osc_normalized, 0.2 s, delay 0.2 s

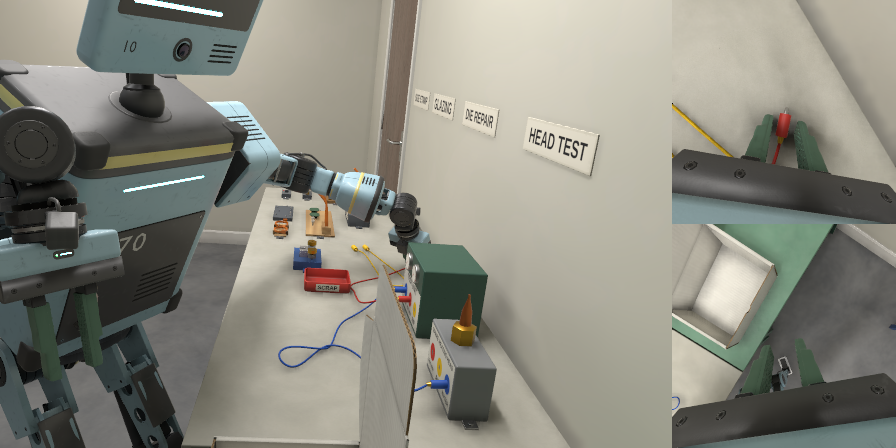R 397 -339 1070, 25 -5 -97, -19 -98 0, 28. L 291 829 820, 6 49 -87, 99 -13 -1, 28. Base. Camera 848 -629 1367, -48 83 -28, 85 51 8

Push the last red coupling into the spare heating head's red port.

[0.000, 0.000, 0.000, 0.000, 0.000, 0.000, 0.48, 0.000, 0.000, 0.000, 0.000, 0.000, 0.000, 0.48, 0.000, 0.000, 0.000]
